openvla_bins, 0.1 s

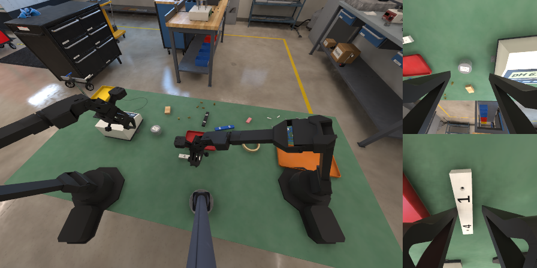R -54 124 696, -36 51 78, -12 80 -58, 36. L -329 -43 612, 18 28 94, -92 -28 26, 58. Head 0 55. Camera 1508, 0 -57 -82

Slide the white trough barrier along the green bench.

131 119 121 128 128 130 139 138 118 133 128 132 140 196 128 128
